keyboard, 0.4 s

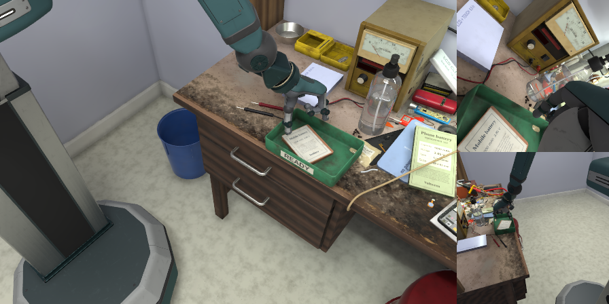R 150 598 588, 10 97 -20, 92 -1 40, 55, tips 15 -1 124, 15 95 125, 6 44 71. Camera 685, -3 76 65, 100 5 0

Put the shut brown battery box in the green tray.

> a21 r39 s3 i5 e7 j1 x1 middle 0 0 1
